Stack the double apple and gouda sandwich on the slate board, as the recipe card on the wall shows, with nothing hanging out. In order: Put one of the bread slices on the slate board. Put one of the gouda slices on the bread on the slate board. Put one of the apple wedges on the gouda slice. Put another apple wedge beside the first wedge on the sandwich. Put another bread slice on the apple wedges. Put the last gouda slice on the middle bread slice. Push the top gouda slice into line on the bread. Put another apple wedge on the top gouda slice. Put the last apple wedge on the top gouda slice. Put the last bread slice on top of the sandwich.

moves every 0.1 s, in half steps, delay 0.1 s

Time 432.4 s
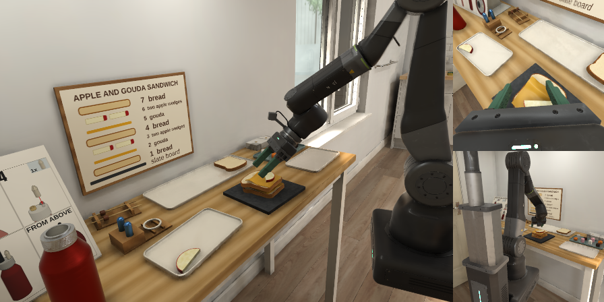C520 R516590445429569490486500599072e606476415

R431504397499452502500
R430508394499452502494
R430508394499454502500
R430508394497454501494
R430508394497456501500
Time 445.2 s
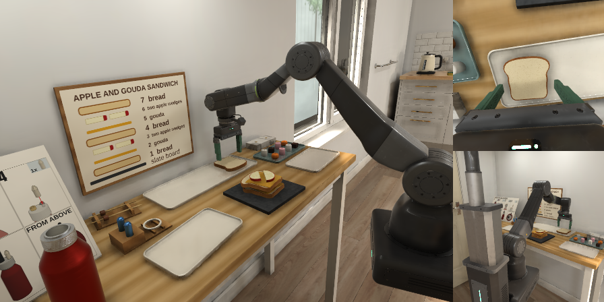C520 R496602512501600498429500430107e556511451

R500530500
R501524498
R503518499
R503508499
hold
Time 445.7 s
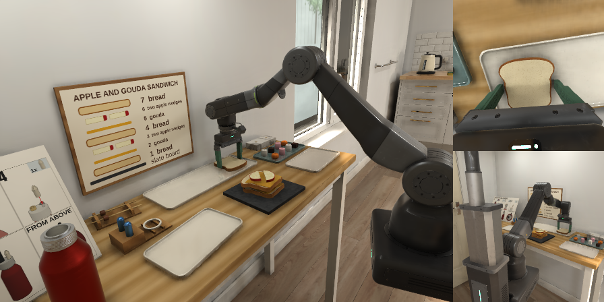C520 R496610513501600498429500430107e554513453

R501498498502500501471
hold
hold
hold
R501498498500500500497
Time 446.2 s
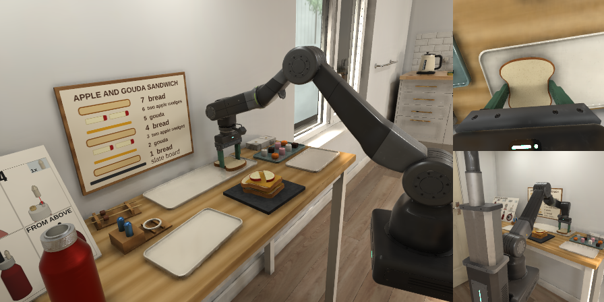C520 R496610513501600499429500430079e554513453

hold
hold
R501504498
R501508498500500500494
R503506499
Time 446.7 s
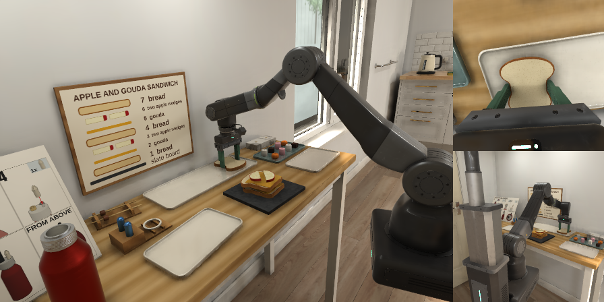C520 R496611513501600499429500430071e554513453

hold
R501496498
R501490498
R501478498
R503468499
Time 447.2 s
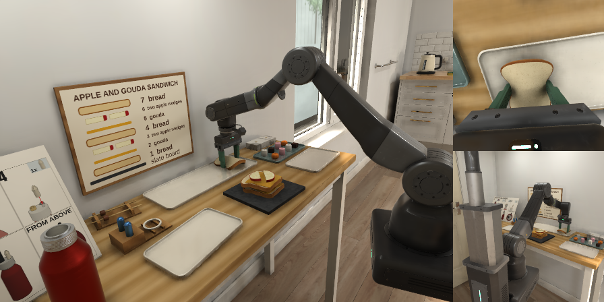C520 R496610513502600499429500430071e554513453

R503456499
R501450498
R501452498
R501462498
R501474498
